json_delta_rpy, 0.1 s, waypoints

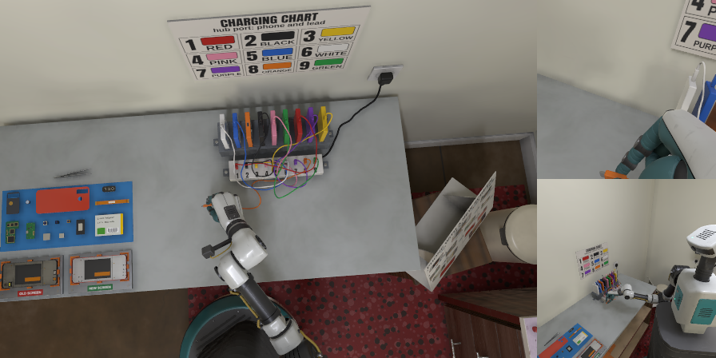R 527 -307 920, 42 31 -85, 87 -42 27, 0, tips 16 38 125, 16 55 126, 6 45 63, -10 43 56, -22 42 51. Base. Camera 323 -384 2091, 14 -9 -99, -57 -82 -1

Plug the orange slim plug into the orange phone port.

{"arm": {"position": {"x": 5.3, "y": -47.0, "z": 70.9}, "rotation": {"roll": -27.9, "pitch": -4.6, "yaw": 18.1}, "thumb": {"thumb_x": 2.0, "thumb_y": 16.0, "thumb_z": -5.0}, "index": {"index_x": 3.0, "index_y": -16.0, "index_z": -6.0}, "middle": {"middle_x": 0.0, "middle_y": 0.0, "middle_z": -0.1}, "ring": {"ring_x": -0.4, "ring_y": -0.2, "ring_z": 0.2}, "little": {"little_x": 1.0, "little_y": -1.7, "little_z": 1.5}}, "base": {"forward": 0.0, "left": 0.1, "turn_left": 0.0}}
